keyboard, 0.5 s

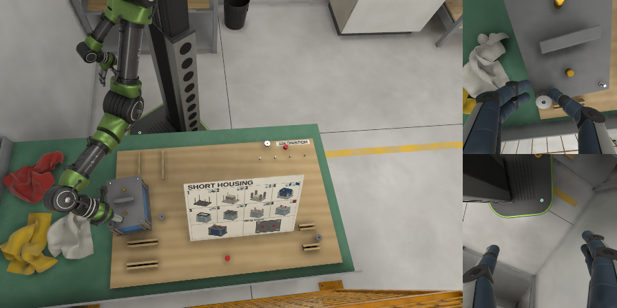R -546 1328 1044, 0 100 0, -76 0 -65, 126, tips 0 -75 146, 12 74 147, -12 74 147. L -358 1069 216, 0 100 0, 99 0 -15, 29, tips 0 24 146, 12 -22 146, -12 -23 147. Base. Camera 2075, 6 91 41, 100 -7 0

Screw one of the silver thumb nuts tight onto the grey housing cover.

R> s1 L> d9 s8 x1
